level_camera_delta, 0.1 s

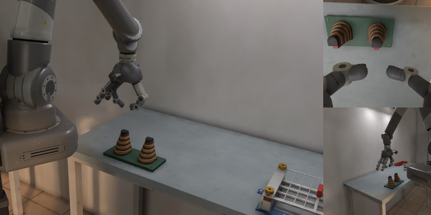R -107 455 1212, 0 100 0, -85 0 52, 29, tips 0 -27 158, 30 117 164, 0 25 161, -30 117 163. Base. Camera 638, 2 35 94, 100 -5 0

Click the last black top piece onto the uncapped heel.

R506476512499500500499t500500500i500506494m500500499r500507495 B500500500
